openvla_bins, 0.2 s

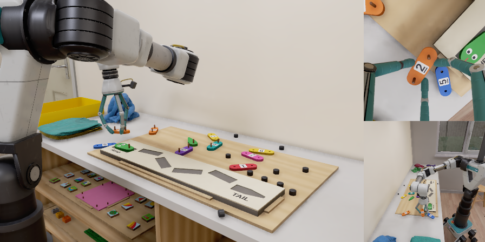R -246 36 1228, 11 97 21, -49 23 -84, 40, tips 0 -27 200, 23 14 199, -22 13 199. Base. Camera 409, -2 -96 -26

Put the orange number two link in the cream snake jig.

154 133 96 131 129 132 36 128 128 128 128 128 128 128 128 128 128 128 128
